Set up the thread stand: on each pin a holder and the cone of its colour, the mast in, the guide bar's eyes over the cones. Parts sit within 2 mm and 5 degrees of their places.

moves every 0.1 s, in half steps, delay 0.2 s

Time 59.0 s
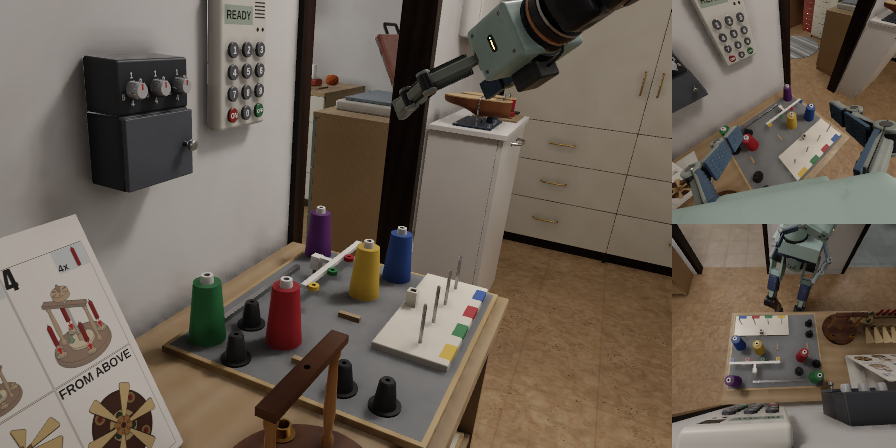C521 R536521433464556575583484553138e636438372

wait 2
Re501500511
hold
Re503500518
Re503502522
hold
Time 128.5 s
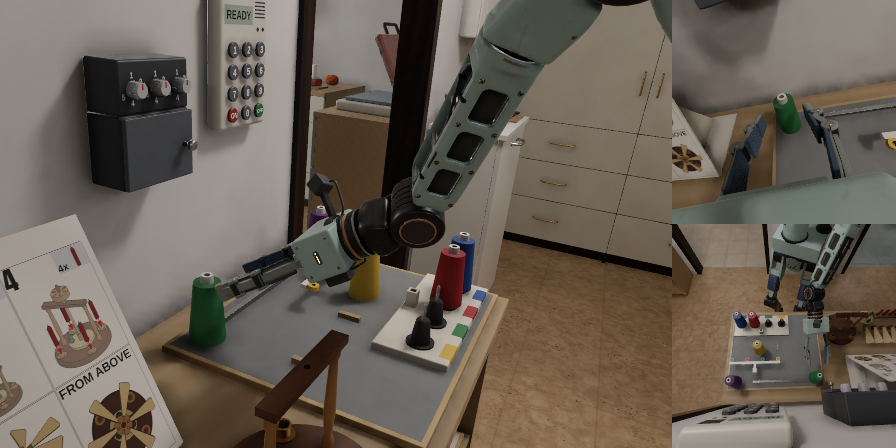C521 R472590428420553529534499594066e555479370

R448538520
R449536518499500502500
R463526514
R475514508
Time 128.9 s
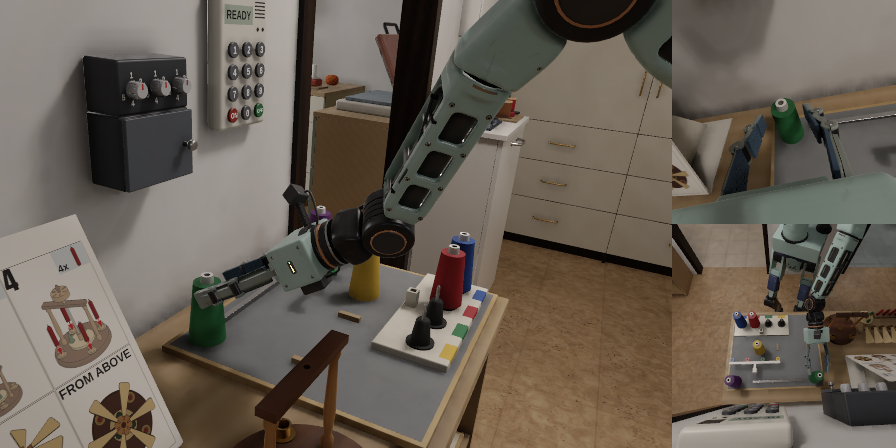C521 R461597432420553529534500594066e550488374

R488506503
hold
hold
R500500500500500500469
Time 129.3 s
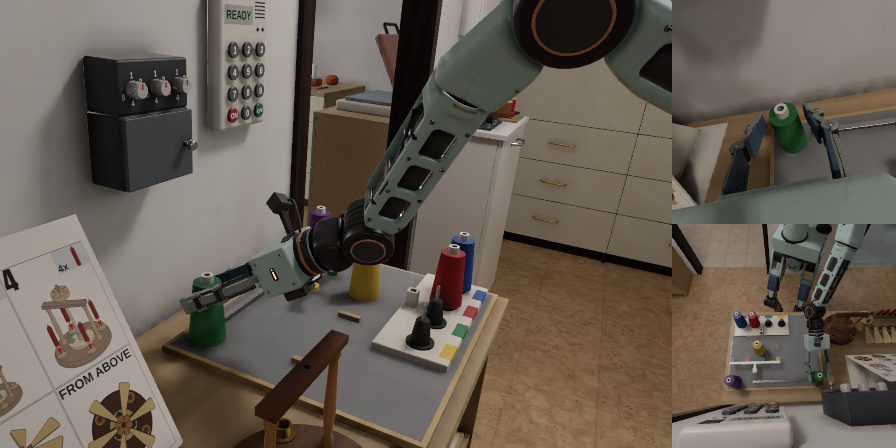C521 R458599433420553529534500594066e548491375

hold
hold
hold
hold
hold
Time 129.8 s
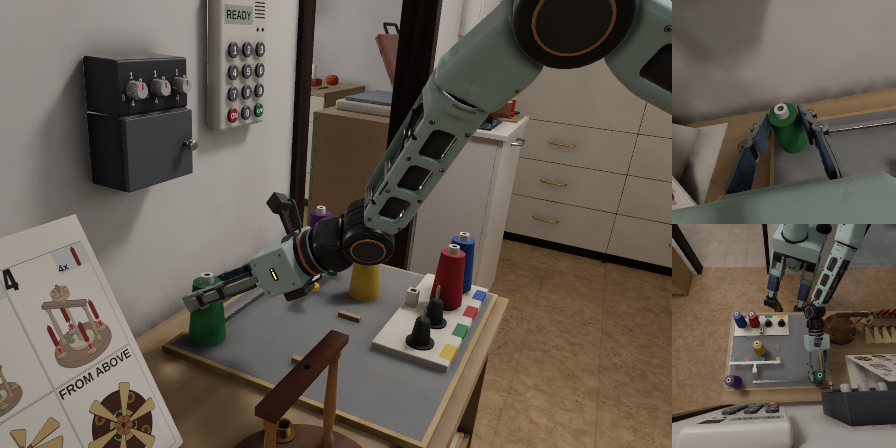C521 R458599433420553529534500594045e548492375

hold
hold
R507484501
R519464505
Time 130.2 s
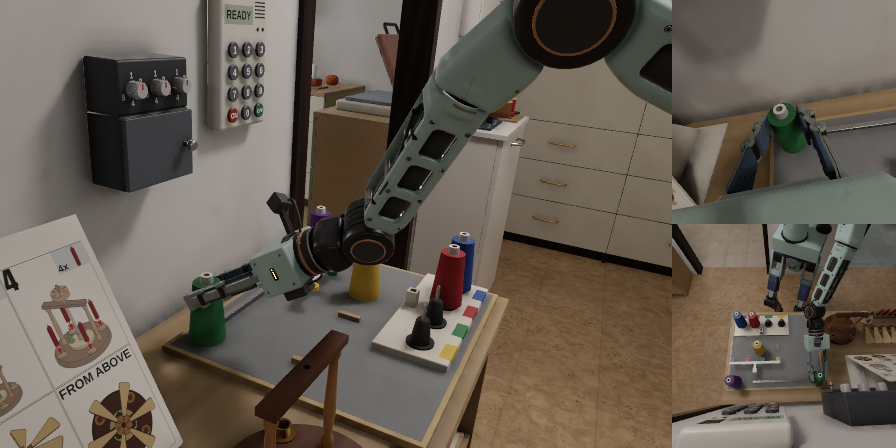C521 R458599433420553529534500594044e548492375

R545448511500504500500
R574446516500512500500
R592450517500522500500
R599454520500532500500
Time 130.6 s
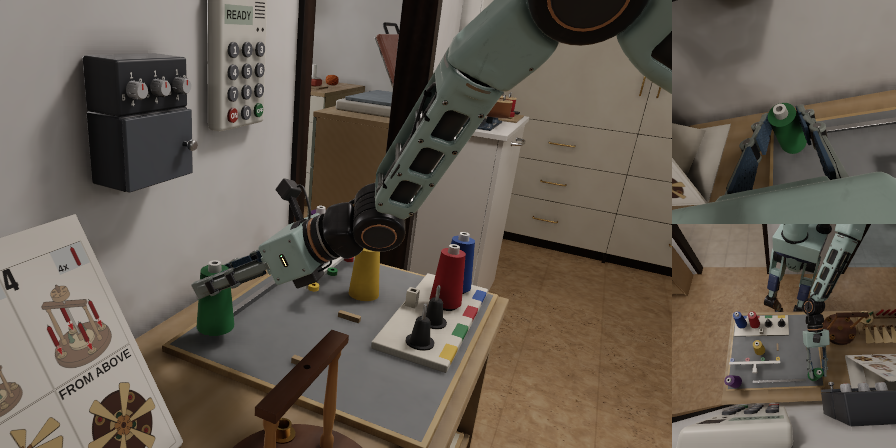C521 R465591435421553531536500593044e553481373

R603458521500538500500e535454443
R603462521500540500500e531468430
R603466521500540500500e527482419
R603468521502542501500e528488423
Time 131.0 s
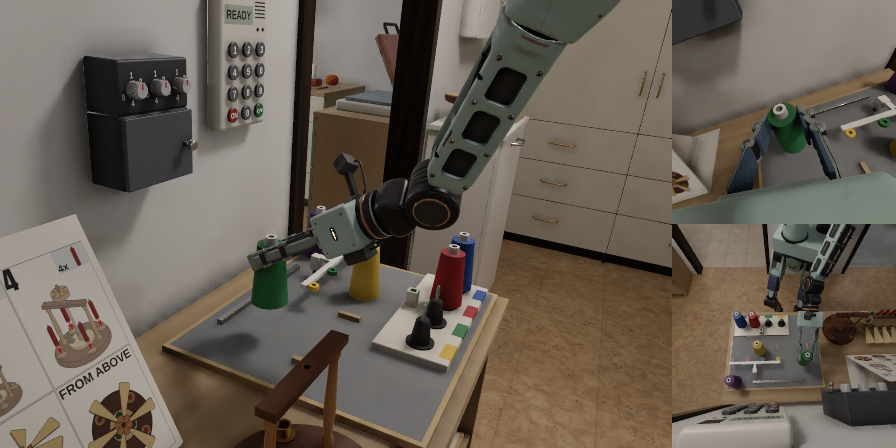C521 R484583439428553545554500584044e559473365

R609470523503542500500e528490430
R611474525501542498500
R608480522500540500500e519510428
R609484521502540501500e514526422
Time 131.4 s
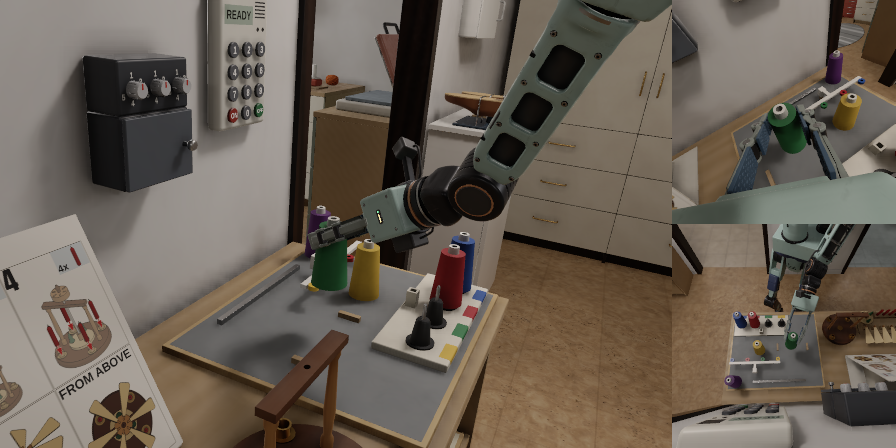C521 R510576444447553566578500563044e567468347

R611484522503540500500e509530428
R608488522502538501500e507528444
R599496520502528501500e502516471
R587504516501518498500e498502499
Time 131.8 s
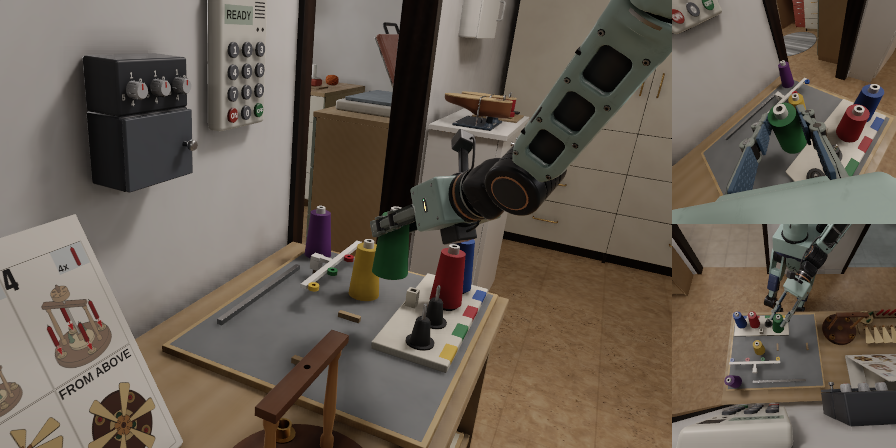C521 R533572449468554578593500538044e570472334

R555514511501510498500e490502512
R523524506500504500500e482512513
R506518502
hold
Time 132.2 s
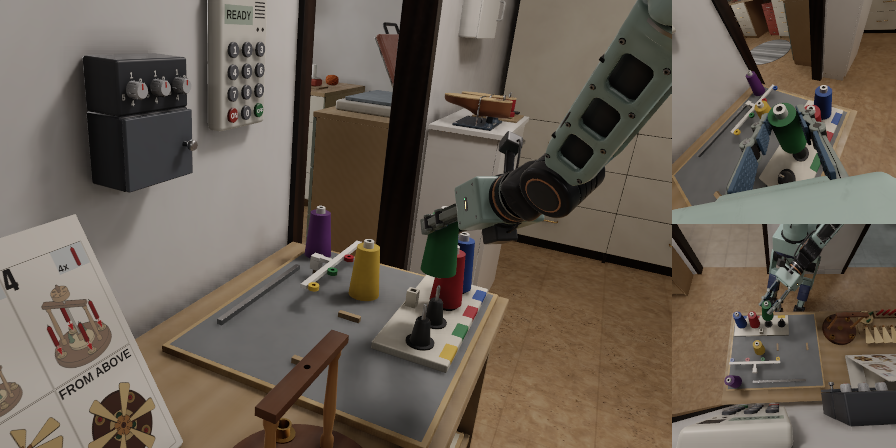C521 R548573452477553582596500527044e569472335

hold
hold
R500500500
hold
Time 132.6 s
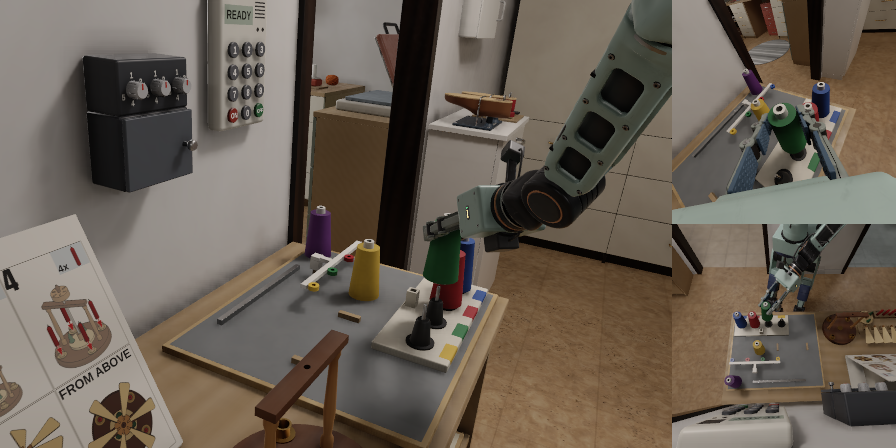C521 R549576452477553582596500527044e568474336

hold
R501506498
R503514500499500502500
R503522500
R502530501
R498540499
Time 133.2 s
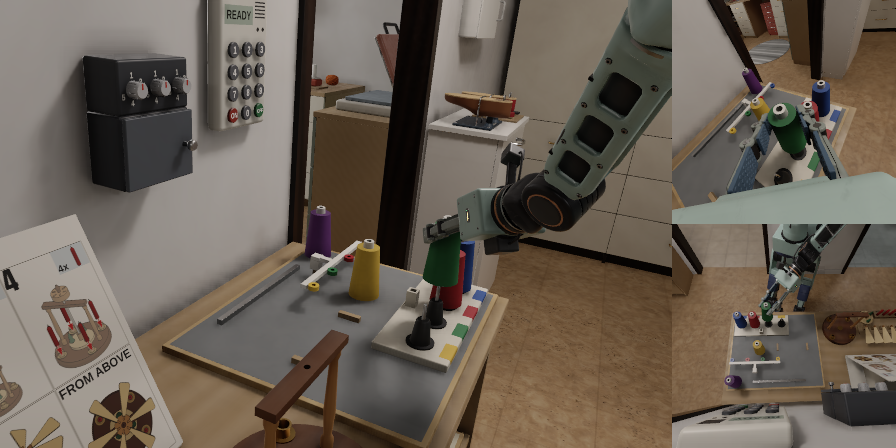C521 R549578452477553581596501527044e566475338

R498546499
R500548500
R500546500e472538513
R500540500e477530512
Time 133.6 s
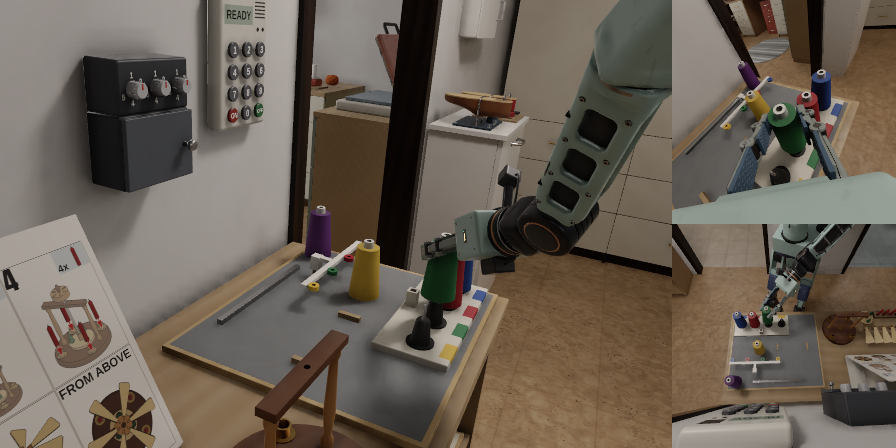C521 R549586452477553582596501526044e561481339

R500530500
R500518500
R501510498
R501504498
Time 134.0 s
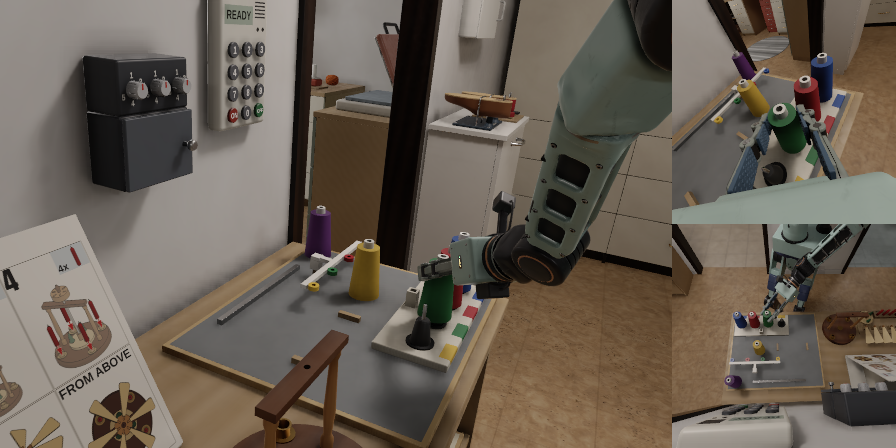C521 R549594452477553582596501526044e555489341

hold
R500500500
hold
R500500500500500500516
hold
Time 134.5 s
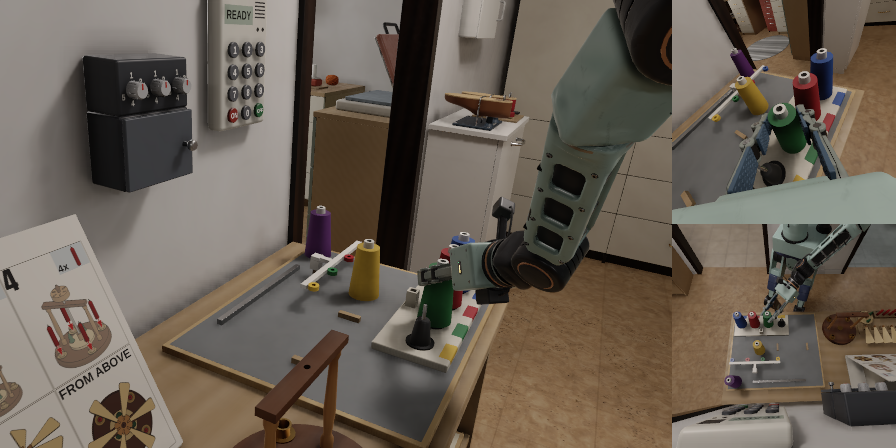C521 R549596452477553581596501527044e554490341

hold
hold
hold
hold
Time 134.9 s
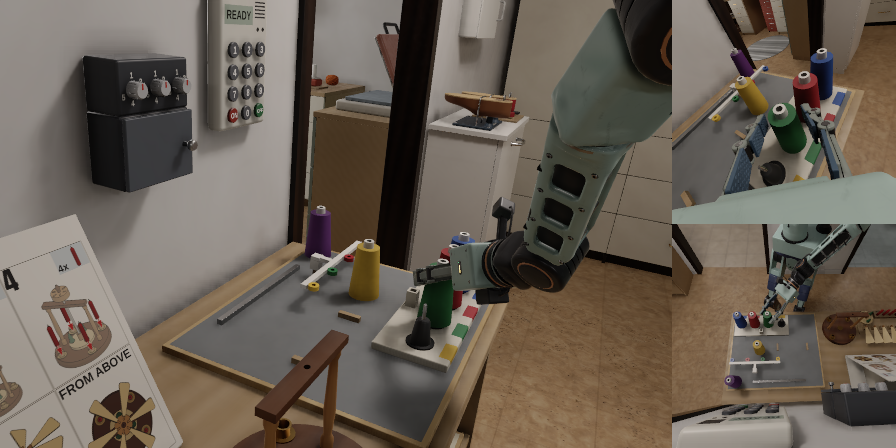C521 R549596452477553581596501527060e554490341

R499484502500500500506
R496466505
R488454511497492500500
R481454518494484498500
R474462526491478495500
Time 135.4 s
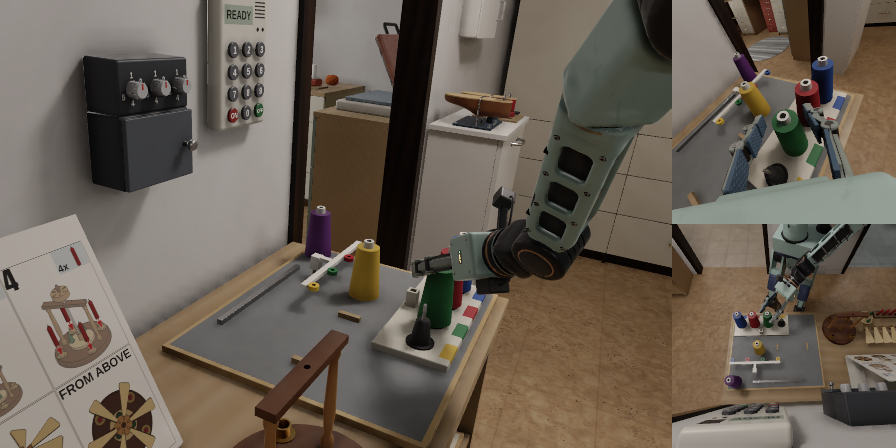C521 R548591452476554581596501527066e556487341

R472470529491472495500
R469480529491468495500e533434603
R468490531489466494500
R465500531489466494500
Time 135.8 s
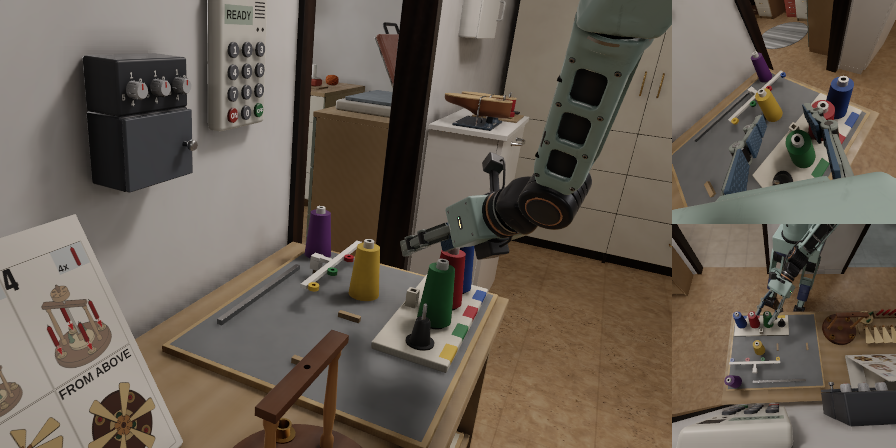C521 R542583459462560571588500547066e564468361

R465508531491468493500
R465516531492470494500
R469520529492474494500
R476520524495484496500
